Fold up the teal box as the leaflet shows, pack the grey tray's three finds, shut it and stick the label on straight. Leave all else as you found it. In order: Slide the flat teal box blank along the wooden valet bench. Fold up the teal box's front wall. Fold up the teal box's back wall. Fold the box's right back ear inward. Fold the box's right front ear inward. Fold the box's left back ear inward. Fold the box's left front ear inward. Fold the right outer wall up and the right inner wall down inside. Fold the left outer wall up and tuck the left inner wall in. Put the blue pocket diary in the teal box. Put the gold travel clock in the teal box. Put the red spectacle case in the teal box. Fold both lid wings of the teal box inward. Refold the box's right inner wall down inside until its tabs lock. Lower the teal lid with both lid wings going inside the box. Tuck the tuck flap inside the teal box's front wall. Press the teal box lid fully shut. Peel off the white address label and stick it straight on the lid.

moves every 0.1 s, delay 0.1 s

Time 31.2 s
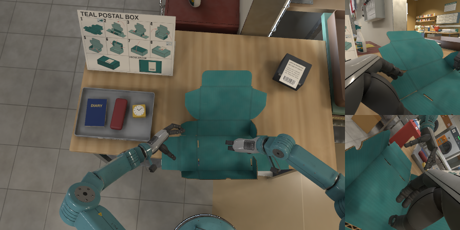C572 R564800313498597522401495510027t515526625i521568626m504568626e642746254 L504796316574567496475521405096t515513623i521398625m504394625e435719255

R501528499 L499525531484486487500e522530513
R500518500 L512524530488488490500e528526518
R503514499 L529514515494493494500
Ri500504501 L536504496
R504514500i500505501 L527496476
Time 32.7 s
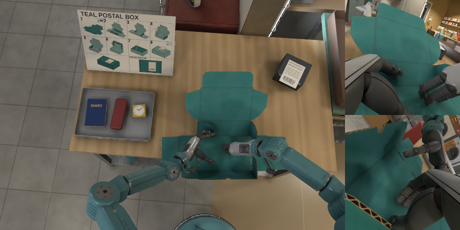C572 R563808313499596526400498504026t515526624i521566624m504568626e638749254 L540801312587550499499500400096t515513623i521396625m504394625e446739259

L499501502
Ri501511503
R503514499 Lm500499500
Ri501512503 L497501501
Ri501513503 L482500498
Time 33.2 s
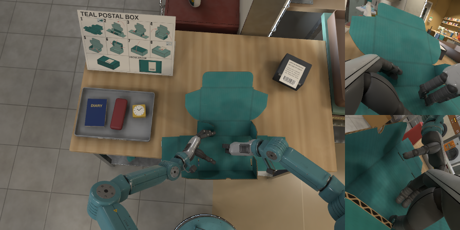C572 R563808313498596526400497504026t515526624i521565625m504568626e639749254 L540801312587550499499500400096t515513623i521394624m504394625e446739258

Rt501500501 L466499494
Ri501514502 L456499493
Rt499500500 L455501493e473498471
Ri501515502 L455504495e479489480
L457505495
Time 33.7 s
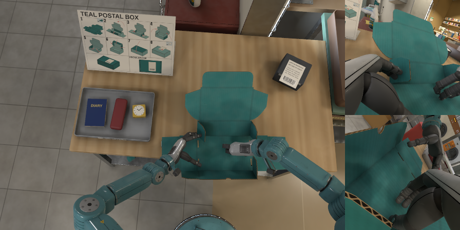C572 R563808313499596526400498504026t515526625i521566625m504568626e639749254 L521801309587550500499501400096t515513623i521394624m504393625e433738246

L458506493
Ri502515502 L461507488499501500500
Ri502516502 L475510476
L492512468
L515511475
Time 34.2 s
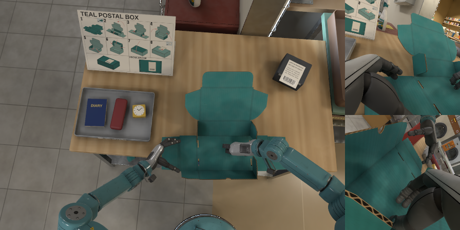C572 R563808313498596526400497504026t515526624i521566625m504568626e639749254 L503804300586550499499500400096t515513623i521394624m504393625e427732239

Ri502517502 L530506492
Ri502517501 L530499513e511512512
L522492529e513505519
L524488533t501499500e514505518
Rt500499500i501516502 L531488527e516510516
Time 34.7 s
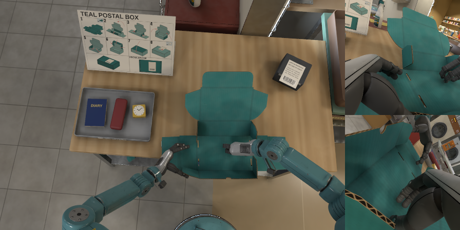C572 R564808313499596526400498504027t515526624i521568625m504568626e639749254 L514805301587550499498500400096t514513623i521394624m504393625e430737242

L537492516e517510517
L542497507t502498501
L543503499
Rt501498501i502516503 L540508493t503498501
L526508494
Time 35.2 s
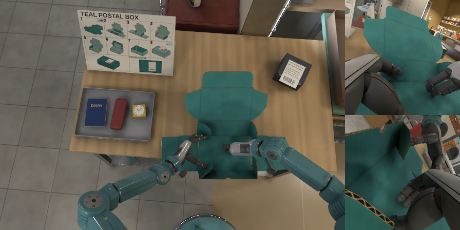C572 R564808313499596526400498504027t515526624i521568624m504568626e639749254 L534801307587550498498500400096t515512623i521394624m504393625e440740253

L509502498
L495488502
Ri501517503 L488473503500500499500m500501500
L485466508499499495500t500502499
L485468512498499491500t499502499m500499500
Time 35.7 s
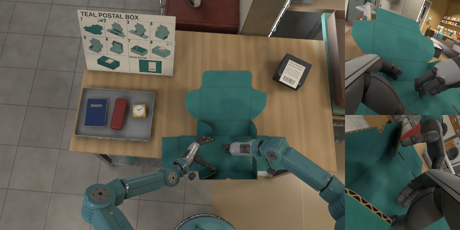C572 R564808313499596526400498504027t515526625i521567625m504568626e639749254 L538795306587549499499500400096t517511624i521394624m504394625e440735255

L489478513497500489500
Rt500499500i502518502 L494489512497500489500e495521482
L495495511497499490500t499500500e500526482
L494497513497498490500e502518489
Ri502519502 L493498514497498488500e504502504
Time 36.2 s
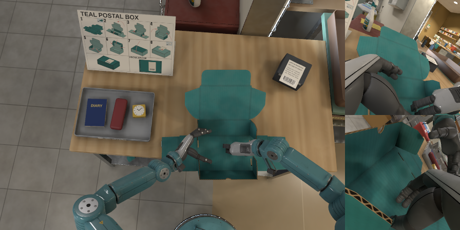C572 R564808313498596526400497504028t515525625i521567626m504568626e639749254 L534785311595533498500495400096t515512623i521394624m504394625e437743246

Rt500501500 L494495518496499483500e508489518
L495499519495500481500
L495515516495500484500
L497523506497500490500
L498515491498500495500
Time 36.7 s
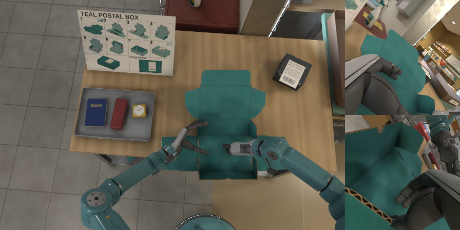C572 R564808313498596526400497504027t515525625i521567626m504568626e639749254 L531785319600508498499489401096t515512623i521394624m504394625e442741254

L499506479
Ri501520501 L499505473
L499508472
L499511473
L499512477m496501500
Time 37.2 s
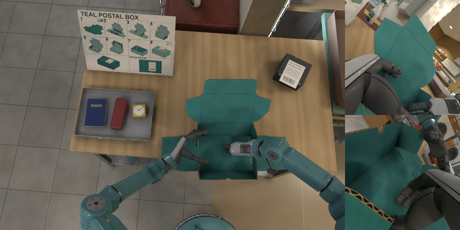C572 R564808313498596527400497504027t515526625i521568625m504568626e639749254 L531788309600503498498490401096t515512623i521394624m508393625e439745248

Rt500499500 L499510487
hold
Ri502519502 Lm495498499
Lm494498499
Lm494497499
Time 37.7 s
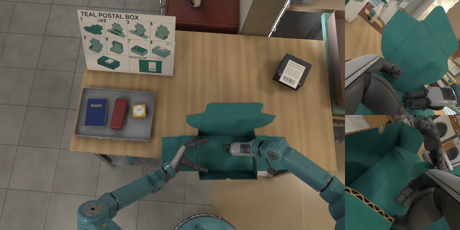C572 R564808313499596527400498504027t515526624i521568625m504568626e639749254 L531790302600503498499490400096t515512623i521394624m508396625e437746245

Lm493496499
Ri502518502 Lm493496499
Rt500499500 L499505502497500500500m492495499
R500502500t500495500i503521502m500503500 L499506502498500500500t500489502i500510502m496505500
R500479500i503522501 L499508503500500500500t500483502i500515502m498511500
R501459500498503501500t500497500 L499508503501500500500t500483502i500515501m498511500
R508448500497508506500t501500500i499492499 L500507501502500500500t500488500i500510499m497510499
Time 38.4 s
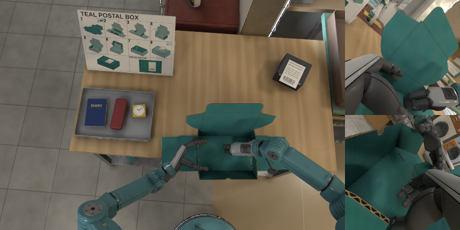C572 R564805312500597525400499504040t515523624i523586627m504570626e640748254 L531790303600504499499493400086t515504624i521403626m507403626e438747245

R516458498495512511500t500501500i498484499 L500507501502500500500t500490500i500509500m497511500
R521473498493516515500i498484499 L500506502503500500500t500489500i500511500m497512500
R523485498491518518500i499491499 L500506502503500500500t499489500i500512500m498512500
R523489498491518518500i499496500 L500506502503501500500t498490500i500511500m499511500
R523490497492518518500 L500507501503501500500t497492500i500505500m499505500
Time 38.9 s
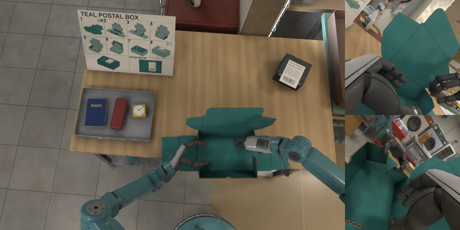C572 R573786311482597517408477531034t515523624i522572625m504571626e655745245 L530792304600503499499501400046t518484625i521422626m505423625e440749245

R523490497492519518500 L500507501504500500500t497497500i500505500m499504500
R524492496491519518500e523500472 L500507500505500500500t497497499i500504499e506504503
R524493495491518518500 L500508501505500500500t497487496i500512497m499506498e507504504
R524495494492518518500 L500508501504500501500t496483495i499513497m500506498
R525498493492518518500 L500509501503499501500t495491498i500507499m500503499
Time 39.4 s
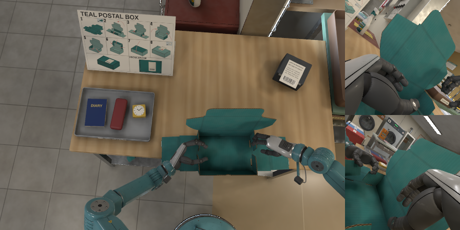C572 R583781309458590513431459560033t515523624i521571626m504571626e665746234 L530792305600503499498509400027t521473624i521431625m505430625e442750247

R525500491492518518500 L501508502502499501500t495502501i500499501m499499501
R526503489491518517500 L501508502502500501500t495510503i500495502m499497501
R527506487491518517500 L500509503t495511502i500494501
R527510486492518518500 L500510503t495511502m499496501
R527512484492518518500 L500511502500499501500i500497501
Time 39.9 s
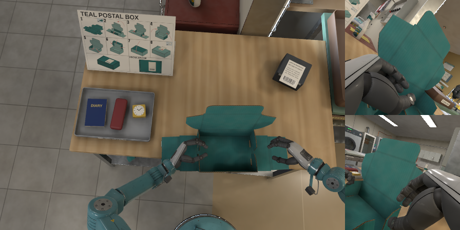C572 R597781302435573519474455585033t515523624i521571626m504571626e675745213 L531793307600504499498515401018t520466622i521433625m506433624e444751248

R527514484491518518500 L500512502t495508502i500497501
R528515484491518518500 L501512502499499501500t495508501
R528516483491519517500 L503513501499499502500
R528515482491519517500 L504513501
R527515482492518518500 L504514501498500502500t494507501
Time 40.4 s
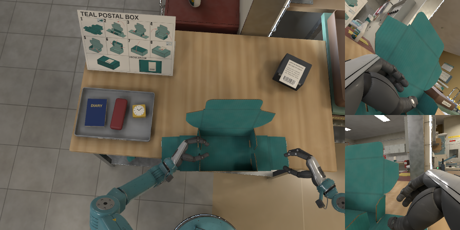C572 R610786295423555532514465593033t515523624i521571626m504571626e673752194 L532793308600505500499519402024t521470623i521430626m506432625e445752249

R527518483492518518500 L504514500498499502500i500499500m498497500
R526521484491519517500 L503514500498499502500
R521530487491518516500 L503514500498499502500
R515542490492517516500 L503514500499499502500
R507539494495513512500 L501513500498499502500
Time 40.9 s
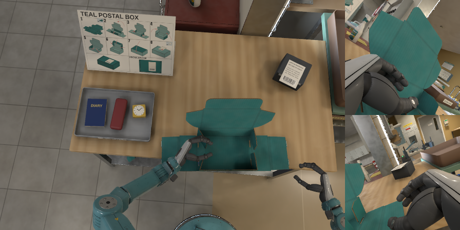C572 R624796286423537551552490585033t515523624i521571626m504571626e660762173 L536794309600508500498520402027t521471624i521429626m507429625e447753249

R501521498
R499505501499501501500
hold
R500500501
hold
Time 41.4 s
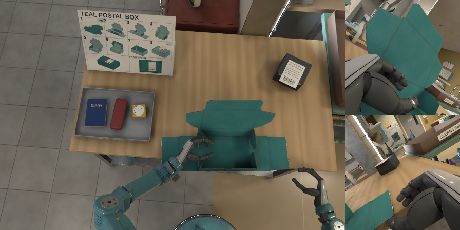C572 R626806285425531558561500579033t515523624i521571626m504571626e648769170 L537794309600509500498521402028t521472624i521429626m507429625e448753250

R496497509499495498500 L496511498t495495499i500510499m497509500
R490491523497487496500 L496512497t496484495i500517496m498512498
R488487533496480494500 L496511497496499501500t498475490i499522493m498515496
R488487536495478493500e548466565 L498506497496500499500t497482493i499515495
R488487536495478493500 L500500498497500499500t499495498i500504499m500503499
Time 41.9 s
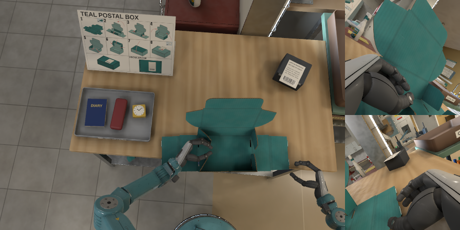C572 R622803292418536544548500588033t515523624i521571626m504571626e662764183 L536797308599510500499518402000t518457620i521445622m505440623e448754249

R489490540495479493500 L500500497t499504502i500499501m500497502
R487495545495480493500 L500500498498499500500t499511504i501494502m500493503
R485500548496482493500 Lt498511504i500494502
R485506547497485494500
R486514543497487495500
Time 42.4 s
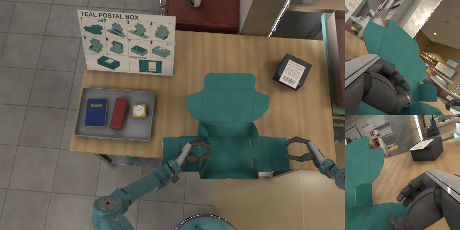C572 R614800315413550506510505599033t515523624i521571626m504571626e663756223 L536797307600509501499515401010t516464623i521440624m505438624e447754248

R488519530498491497500
R493519513499496498500 Lt500502501i500499501m499498501
R499515499 L500500500500501500500t500503501i500498501
R502507491 L500500499500503500500
R503504487 L500501500500504500500m500499500
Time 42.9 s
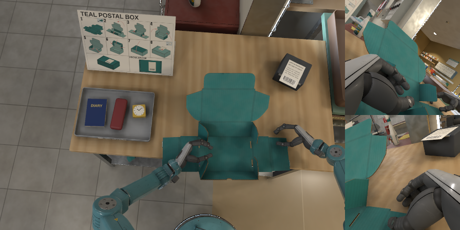C572 R610807324415553495499507600033t515523624i521571626m504571626e653759235 L536797307600509500499515401015t515467624i521438625m504437625e447754248

R503504485m500499500 L499501500500504500500t500502500
R503503484 L499500500500503500500
R502503484m499498499 L499500499500503500500
R502500488m499497499 L500501500500503500500i500499500
R502495496e509494497 Lt500501500
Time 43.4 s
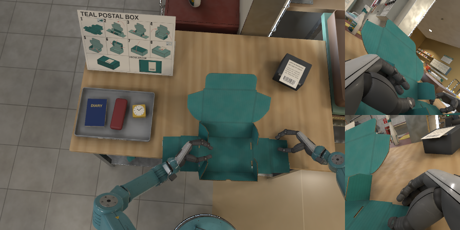C572 R611807318415553496499506600034t515523624i521571626m505572626e657759228 L536797306599509494492515401017t515469624i521437626m504436625e448752250

R502492501 L500500500
hold
Rm500501501
hold
Rm500501500
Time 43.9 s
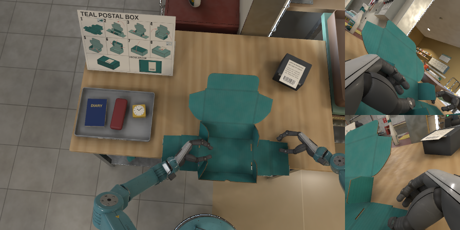C572 R612805317415553495499507600033t515523624i521571626m504571626e660757227 L536797307599509492491515402018t515470624i521436626m504436625e448752251

hold
hold
L501500499
hold
L500500499
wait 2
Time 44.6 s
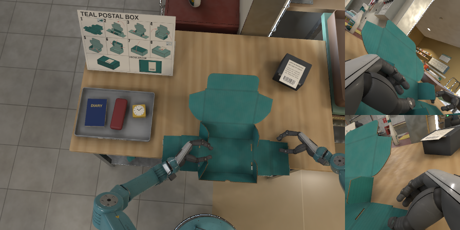C572 R612805317415553495499507600033t515523624i521571626m504571625e660757227 L536797306599509492491515401018t515470624i521436626m504436625e448752251

R500497496500502500500 L500487501t500501501i500499500m500499501
R499495492500504500500 L499474502t499511502i501490502m500489502
R499495489500504500500 L498468503500500500500t500528502i501473502m500475503
R499497488500503500500 L498472504498500500500t500538499i500462499m500463500
R499499489 L497480508496500499500i500470497m500470499
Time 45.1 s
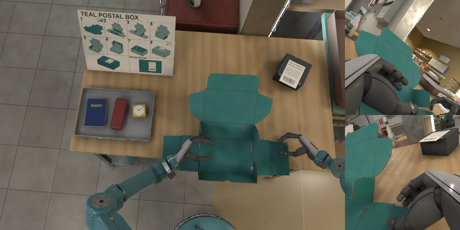C572 R612803314415553500504507600033t515523624i521571626m504571625e663756223 L535787307599510492491514401052t515486627i522419628m504420628e443747250

R499500489 L497489510494499499500t500519496i500483496m500480497
R499501489 L497495509494499499500t500508498i500494498
R500501488 L497497508494499499500
R500501488 L497499508494499499500
R500501489 L497500509494499499500
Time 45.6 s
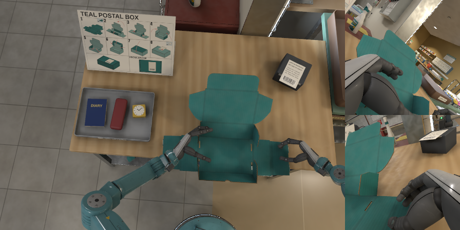C572 R611804308415553500505507600033t515523624i521571626m504571625e667755217 L534782312599507493493504400096t515512623i521396625m504393625e441743251

R500503492 L497499509495499499500
R499505494 L497498508495499499500
R499507496 L497499508494499499500
R500507498 L497499508494499499500
R500507499 L498499508494499499500
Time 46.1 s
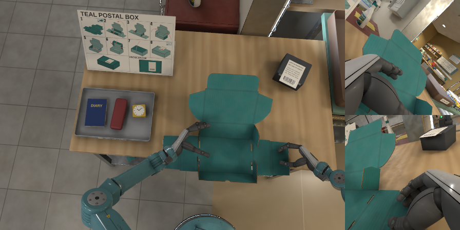C572 R611806304415553500505507600033t515523624i521571626m504571625e668755214 L532782316600505494494494400096t515512623i521395625m504393625e441741253

R500506500 L497499508495499499500
R500505499 L498499505e501494504
L500500501499500500500
Rm499502502
L500501500
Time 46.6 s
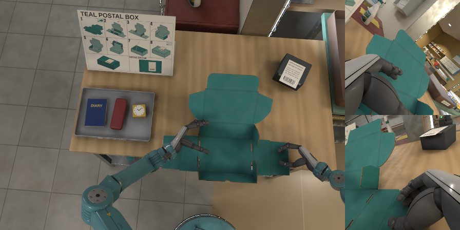C572 R611807304415553501505506600032t515523624i521571626m505570624e666757214 L531781318600503495495488401096t515512623i521395625m504393625e442738255

R500504499499500500500 L500502500
L500512500
L500521498
Rm498503501 L499519491
L499511482
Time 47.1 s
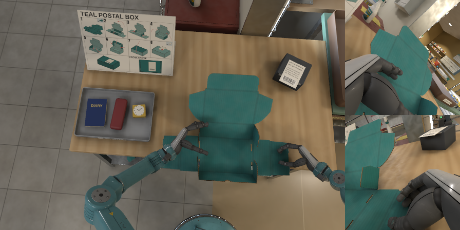C572 R611807304415553501505506600032t515523624i521571626m505569625e666757214 L531788317600503494495488401096t515512623i521395625m504393625e444742255

Rm498504502 L498505476
L499506473
Rm499504502 L499508473m498501501
L499510474
Rm499505501 L499508483m496501501
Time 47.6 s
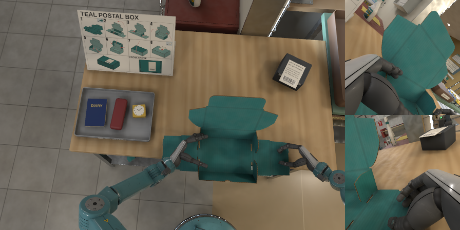C572 R611807304415553501505506600032t515523624i521571626m504569625e666757214 L531789305600504495495490401096t515512623i521395625m507393625e439744248

Lm496501500
L500503500m495500499
Rm499505502
R500505499 Lm495498499
hold
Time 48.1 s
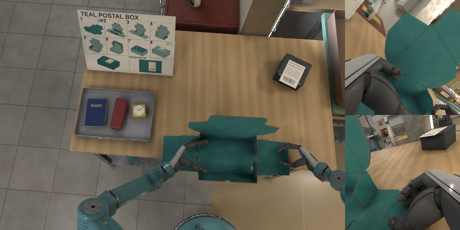C572 R611807304415553501505506600033t515523624i521571626m504570625e666757214 L530790302600503495495490401096t515512623i521395625m505396626e438745246

Rm498506502 Lt500497501i500504501m498503500
L500504502500500500500t500492502i500509501m499508500
L500505502502500500500t500489501i500511500m499511499
L500505503503500500500t500489500m499511499
L500504503504500500500t500490500i500508499m499512500
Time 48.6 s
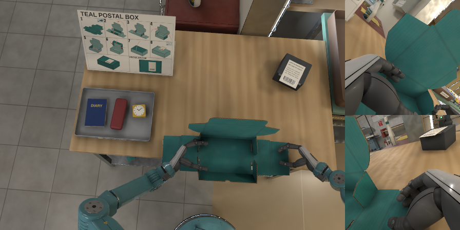C572 R611807304415553501505506600033t515523624i521571626m504570625e666757214 L530791302600504495495493400082t515503625i521407626m505406625e438746246

L500504502504501500500t500489500i500511500m499512501
L501504502504501500500t499488500i500513500m499512500
L501505502504500500500t498489500i500512500m499512500
L500505502505500500500t497490500i500506500m500505500
L500506502505500500500t496491500i500505500m500505500
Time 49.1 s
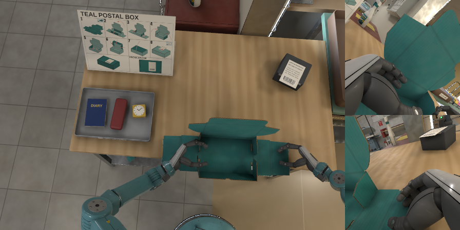C572 R611807304415553501505506600033t515523624i521571626m504570625e666757214 L530792303600504495495502400047t520485625i521423625m504423625e440748247

Rm499507502 L500506502505500500500t496496499i500504499
L501507501505500500500t496485497i500514498m500509499
L501507501505500500500t497475492i499521495m500512497
L501508501505500500500t496481495i499515497m500509498
Rm498507502 L500507502504500500500t495493498i500503499m500503499
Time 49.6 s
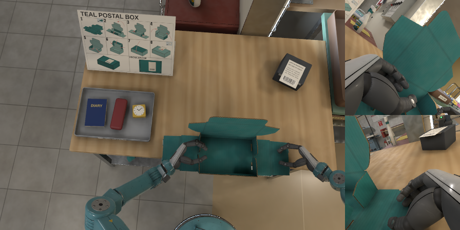C572 R611807304415553501505506600033t515523624i521571626m504570625e666757214 L530793304600504495495510401011t521462620i521440622m505432624e442749247

L501506503503500500500t496508503i500493502m499498501
L501506503t496513504i501491503m499496501
L501507503501500501500t496514504i500492502m499495501
L501508502t495512503i500494501
L501509502500499501500t495511502i500496501m499496501
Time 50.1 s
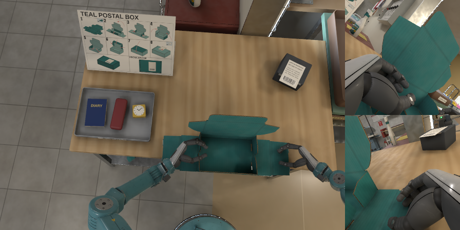C572 R611807304415553501505506600033t515523624i521571626m504571625e666757214 L531793306600504495495515401019t521466622i521432624m505432624e445751249

L501510503500499502500t495510502i500497501m499496501
L502512503501500503500
L503512502501500503500t494509501i500498500
L504513501501499503500e506503503
L504513501500499503500m498497501
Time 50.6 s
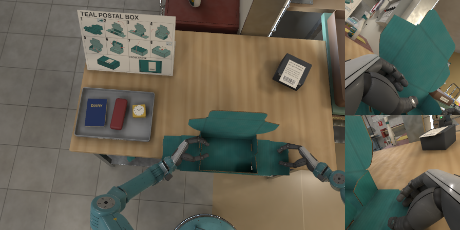C572 R611807304415553501505506600033t515523624i521571626m504571625e666757214 L532794308600507496495519402026t521470623i521429625m506430625e446751249

Rm498506503
Lt494507501
Lm498499500
Li500499500
R499506500 L499511500
L501511500
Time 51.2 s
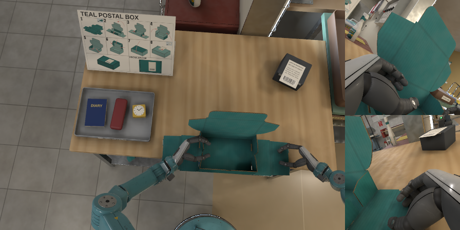C572 R611807304415553501505506600033t515523624i521571626m504570626e666757214 L533794308600509497495520402030t521473624i521428625m506428625e447751250

Rm499507502 L503511500
L504511500
R500504498499501500500 L504511500
R505494493500504501500m498507501 L502511500
R512486486501508503500 L500511500499500501500
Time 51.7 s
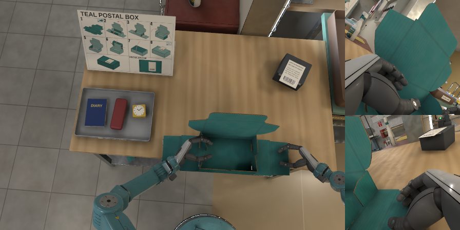C572 R612806303415552503507506600035t515523624i521571626m503575627e668756212 L536795308600509497495520402034t523476624i521427625m506427625e448752251

R517487480503513506500m500499499
R519496474504517509500m501495499 Lt492502500
R519503471505519509500m502494499
R518506470505519509500m501496499
R517510470506519509500
